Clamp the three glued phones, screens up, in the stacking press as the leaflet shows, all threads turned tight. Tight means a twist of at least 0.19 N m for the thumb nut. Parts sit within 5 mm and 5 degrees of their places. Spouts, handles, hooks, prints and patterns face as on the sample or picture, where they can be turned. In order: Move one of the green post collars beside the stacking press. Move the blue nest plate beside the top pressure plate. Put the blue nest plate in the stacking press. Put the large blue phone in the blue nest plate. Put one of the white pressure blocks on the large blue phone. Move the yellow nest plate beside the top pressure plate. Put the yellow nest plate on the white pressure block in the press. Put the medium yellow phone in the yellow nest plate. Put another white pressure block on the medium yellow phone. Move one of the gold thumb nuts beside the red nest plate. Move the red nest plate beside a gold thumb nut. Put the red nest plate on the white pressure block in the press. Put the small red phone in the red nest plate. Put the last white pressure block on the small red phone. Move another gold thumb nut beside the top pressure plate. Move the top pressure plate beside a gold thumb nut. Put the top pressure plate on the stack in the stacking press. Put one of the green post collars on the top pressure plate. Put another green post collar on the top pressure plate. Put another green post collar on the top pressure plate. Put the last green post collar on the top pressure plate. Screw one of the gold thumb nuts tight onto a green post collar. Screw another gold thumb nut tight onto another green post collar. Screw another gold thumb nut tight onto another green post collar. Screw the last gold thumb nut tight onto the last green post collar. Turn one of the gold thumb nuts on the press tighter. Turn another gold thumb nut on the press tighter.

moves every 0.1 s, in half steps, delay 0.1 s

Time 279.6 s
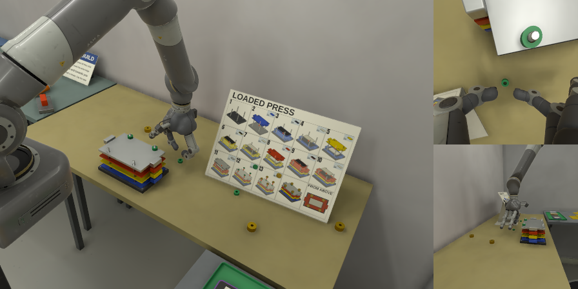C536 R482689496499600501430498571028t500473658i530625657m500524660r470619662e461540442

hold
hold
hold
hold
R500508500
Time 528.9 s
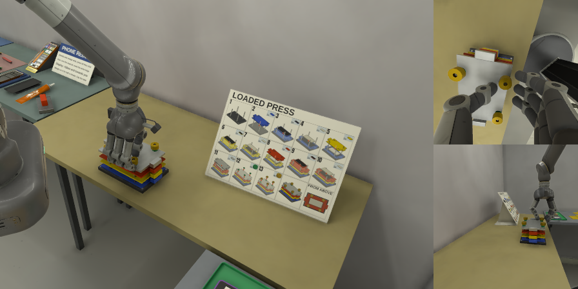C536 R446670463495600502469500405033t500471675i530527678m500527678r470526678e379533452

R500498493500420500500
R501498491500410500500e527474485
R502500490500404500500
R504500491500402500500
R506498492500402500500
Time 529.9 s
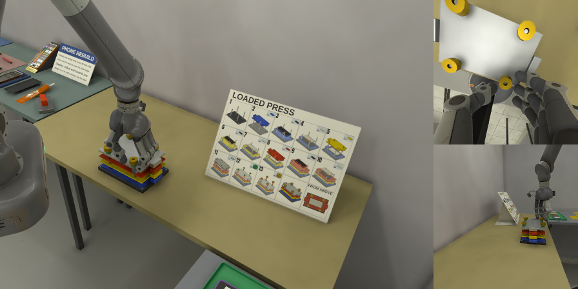C536 R449670459499600495600500492033t500471675i530527678m500527678r470526678e399519442

R509500501498402499500e535484481
R509500504500404500500e538484480
R508498506500404500500
R505498506500402500500
R504500508500402500500
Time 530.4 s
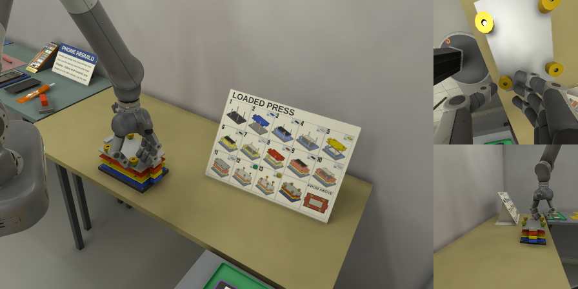C536 R451670460504600496572500569033t500471675i530527678m500527678r470526678e407515438

R504500508500404500500
R501500508500408500500t500504500i500494499m500495500r500496500
R500500507499414502500
R501500506500428500500i500495500m500495500r500495500
R501500506500446500500t500504500i500496500m500495500r500495500
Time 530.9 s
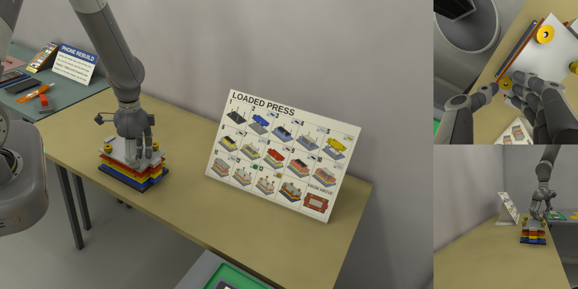C536 R452670463505600501487500599025t500474675i530522678m500522678r470523678e419512431

R498500503500466500500t500504500i500496500m500495500r500495500
R499500502500486500500i500495500m500495500r500495500
Rt500504500i500496500m500495500r500495500
Ri500496500m500500499r500495500
Rt500499500i500495500m500501499r500495500
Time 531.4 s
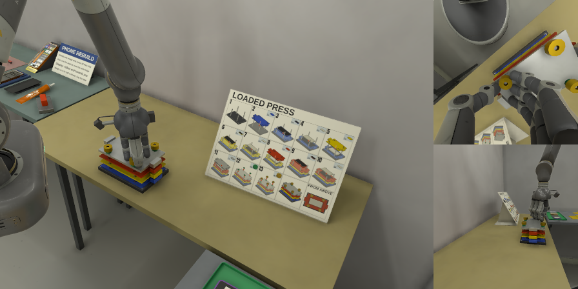C536 R452670463505600501472500596017t500478676i530516678m500518678r470515678e421512430

Rr500495500
Ri500501500r500495500
R500500497500508500500m500501500r500495500
R500500497500524500500t500503499i500497499m500499500r500499499
R501500496500544500500t500511497i500492498m500495499r500496498
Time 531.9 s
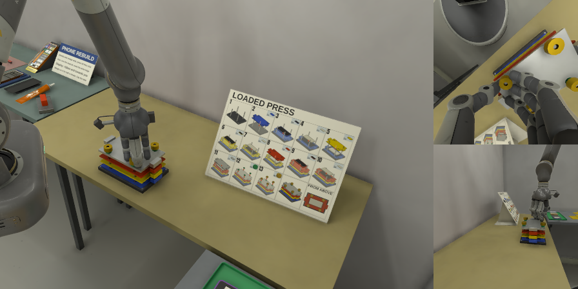C536 R452670463505600501477500597019t500477676i530515678m500519678r470509678e421512430

R502500494500562500500t500515495i500490497m500493498r500495497e471504517
R500498493500576500500t500516494i500491497m500491497r500494497
R499498492500586500500t500517493i500489496m500490497r500494498
R499500492500590500500t500519491i500488495m500488496r500495498
R496498492500592500500t500522490i500486494m500487495r500495498
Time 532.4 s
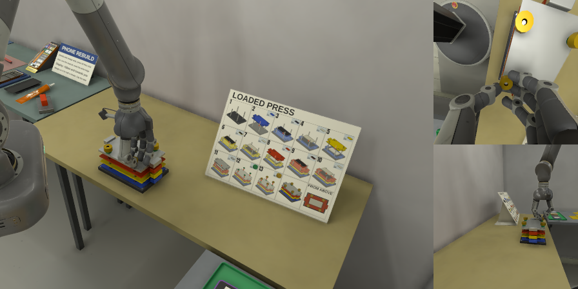C536 R452671460504600497551500586014t500481675i530513678m500518678r470501674e412514436

R495498494500592500500t500524488i500485493m500485494r500496497
R495498494500592500500r500497498e457514524
R495498497498588499500t500525488i500483493m500483494r500497499e455516522
R494498498498582499500
R497498498500570500500
